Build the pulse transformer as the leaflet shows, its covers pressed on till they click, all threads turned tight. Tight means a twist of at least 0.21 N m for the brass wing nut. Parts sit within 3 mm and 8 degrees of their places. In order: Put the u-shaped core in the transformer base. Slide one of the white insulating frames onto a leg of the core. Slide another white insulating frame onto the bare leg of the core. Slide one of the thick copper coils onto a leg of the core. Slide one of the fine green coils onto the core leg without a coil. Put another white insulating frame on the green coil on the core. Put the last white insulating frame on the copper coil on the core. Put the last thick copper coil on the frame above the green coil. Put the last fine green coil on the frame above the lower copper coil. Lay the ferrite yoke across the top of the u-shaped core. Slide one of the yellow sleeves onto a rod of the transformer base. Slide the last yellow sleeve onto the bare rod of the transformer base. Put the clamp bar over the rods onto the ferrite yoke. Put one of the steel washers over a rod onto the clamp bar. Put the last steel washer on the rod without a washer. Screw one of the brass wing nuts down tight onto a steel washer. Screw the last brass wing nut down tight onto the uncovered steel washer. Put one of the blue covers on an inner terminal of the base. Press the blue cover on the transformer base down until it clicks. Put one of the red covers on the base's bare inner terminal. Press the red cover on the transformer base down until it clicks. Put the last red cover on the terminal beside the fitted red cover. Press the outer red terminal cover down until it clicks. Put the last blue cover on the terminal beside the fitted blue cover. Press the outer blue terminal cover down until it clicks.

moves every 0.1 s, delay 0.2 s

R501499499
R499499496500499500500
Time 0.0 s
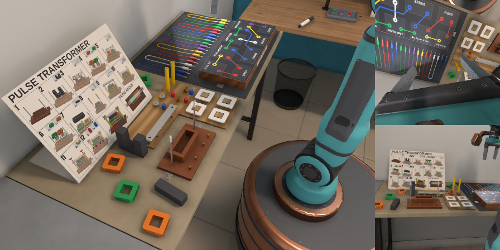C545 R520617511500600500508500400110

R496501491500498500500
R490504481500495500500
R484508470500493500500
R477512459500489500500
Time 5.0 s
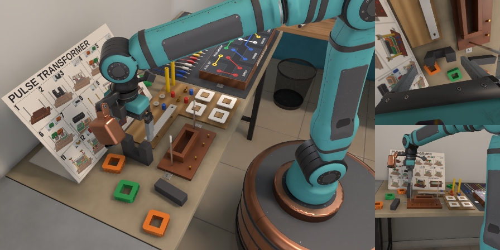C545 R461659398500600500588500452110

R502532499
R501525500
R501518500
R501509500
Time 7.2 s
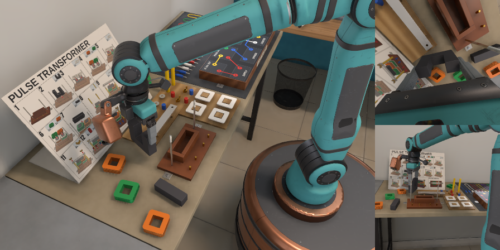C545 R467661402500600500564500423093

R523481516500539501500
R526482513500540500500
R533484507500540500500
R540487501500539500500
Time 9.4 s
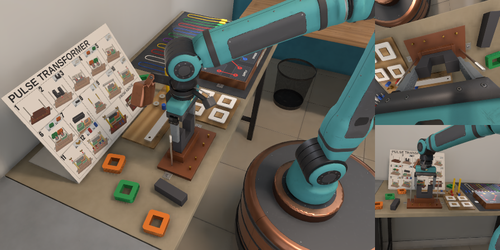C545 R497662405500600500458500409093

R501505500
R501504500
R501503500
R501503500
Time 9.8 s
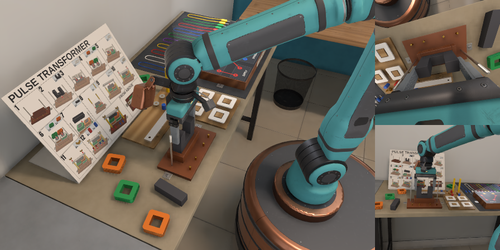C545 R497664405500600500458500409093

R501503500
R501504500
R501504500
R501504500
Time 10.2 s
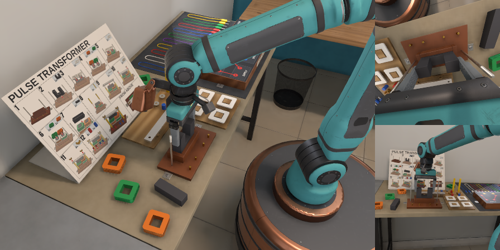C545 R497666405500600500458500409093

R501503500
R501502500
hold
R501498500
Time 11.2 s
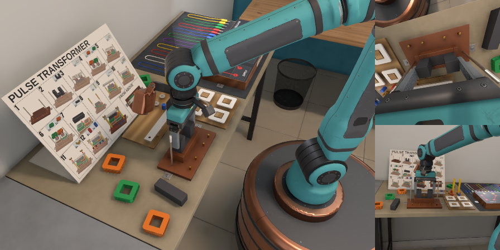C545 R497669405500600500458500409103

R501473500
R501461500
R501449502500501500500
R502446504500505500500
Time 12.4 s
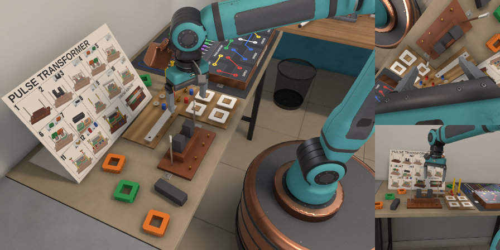C545 R500650421499600501414500449101

R513534550504555500500
R512537544503549499500
R509540535503538499500
R507540525502527499500
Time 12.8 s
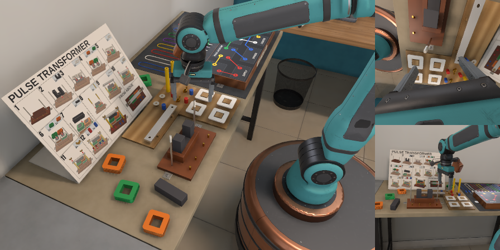C545 R504661438500600505401500512101

R505533514502515500500
R503524506501507500500
R502514502
hold
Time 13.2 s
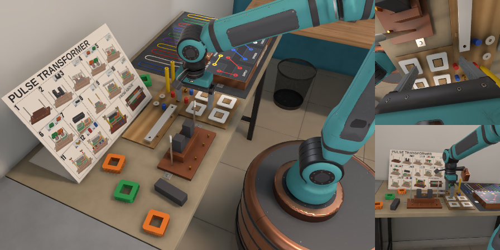C545 R506673446503600506409500541101

hold
hold
hold
R501499499500500500468
hold
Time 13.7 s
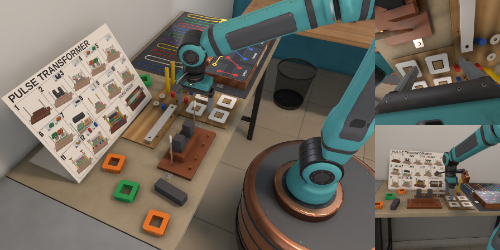C545 R506676447503600507409500542101

hold
hold
hold
hold
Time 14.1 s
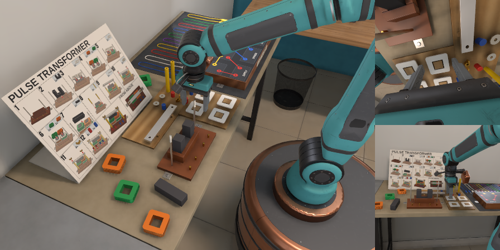C545 R506676446503600506409500542069

R501500500
R501503500
R501507500
R501511500
R501512500
R500510500
R500507499
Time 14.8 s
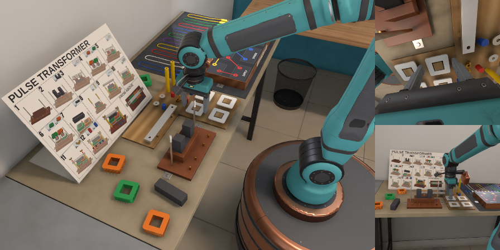C545 R506679446503600506409500542069

hold
hold
R501499500
hold
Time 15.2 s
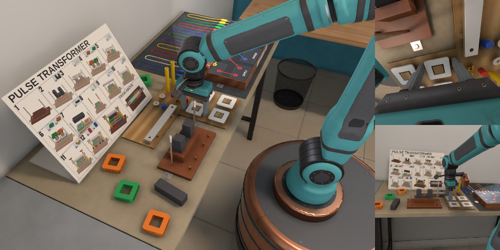C545 R506681446503600506409500542069

hold
R501499500500500500460
R501499500500500500460
R501499500500500500460
R501499500500500500490
R501496500500500500490
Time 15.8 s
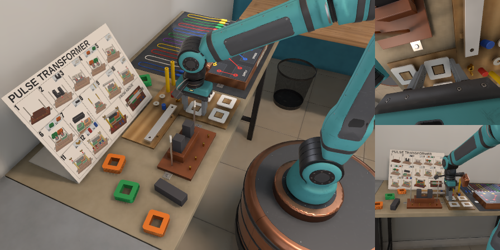C545 R506682446503600506409500542057

R501491500500500500490
R501480499
R501468499
R500455499
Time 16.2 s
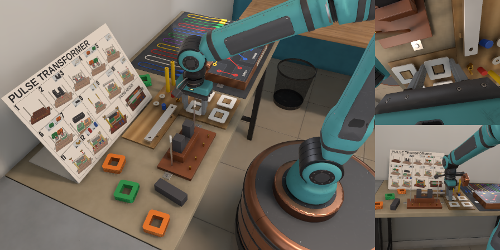C545 R506680446503600506409500542057

R500446498
R499442493
R498443485
R496448474
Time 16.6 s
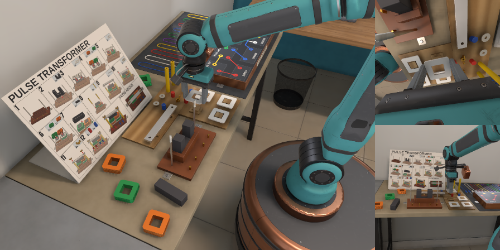C545 R506666446503600507409500542057

R494456463
R492463454
R490469448
R490479446
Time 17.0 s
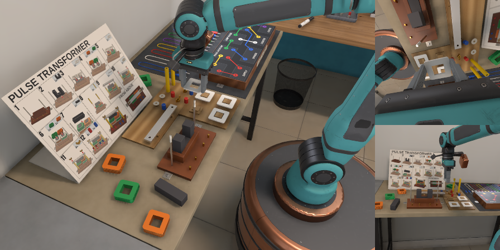C545 R504649437503600507409500542057

R490491446
R491508452
R493526460
R495539471
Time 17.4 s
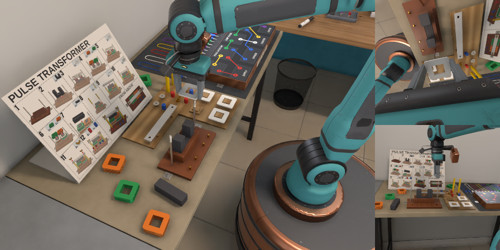C545 R500643418503600507409500542057

R497545482
R499541491
R500532497500500501500
R501520499
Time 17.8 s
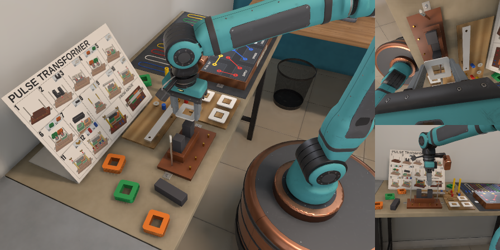C545 R499655411503600507409500542057

R501509500
hold
hold
hold
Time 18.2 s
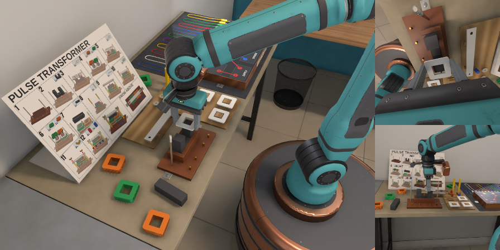C545 R499662410503600507409500542057

hold
R501500501
R501501501
R501503501
R501505500
R501506500
R501506500
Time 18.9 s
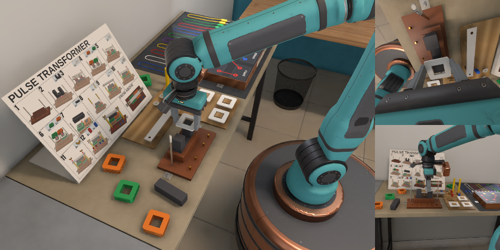C545 R499663410503600507409500542057

R501504500
hold
hold
hold
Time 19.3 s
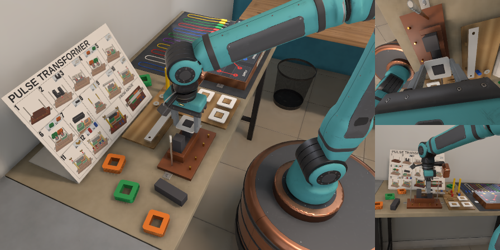C545 R499665410503600507409500542057

R501504500
R501509500
R501518500
R501524500
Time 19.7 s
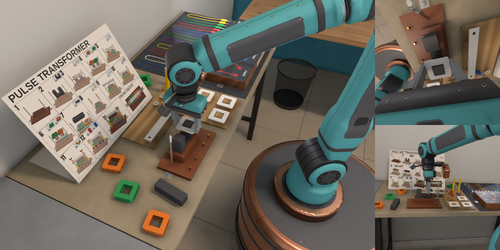C545 R499667410503600507409500542057

R501524500
R501520500
hold
hold
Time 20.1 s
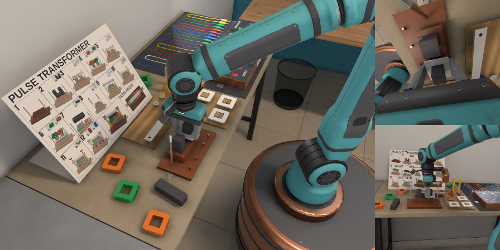C545 R499674410503600507409500542057

hold
R500500500499500500512
R500498500
R501493500
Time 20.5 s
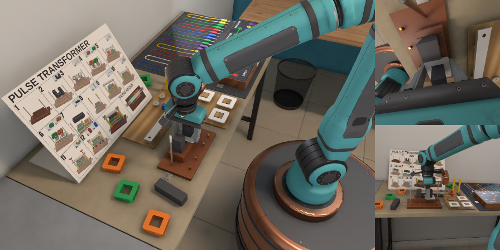C545 R499676410503600507409500542058

R502486501500499500500
R503479507500495500500
R505474514500489500500
R510475527500478500500
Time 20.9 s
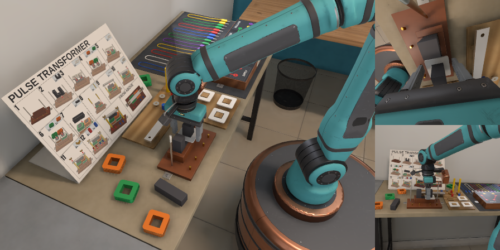C545 R499673410503600506409500541069

R515479539500468500500
R520487552500459501500
R522493559500453501500
R524497563501450501500
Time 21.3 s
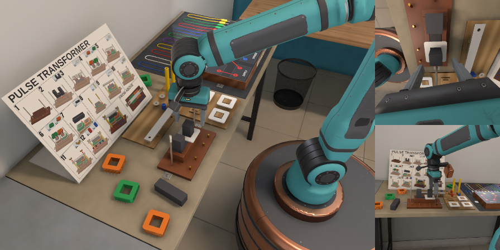C545 R502666420502600506401500516069

R523499563501448500500
R524500563501448500500
R523501562501449500500
R523504559501452501500
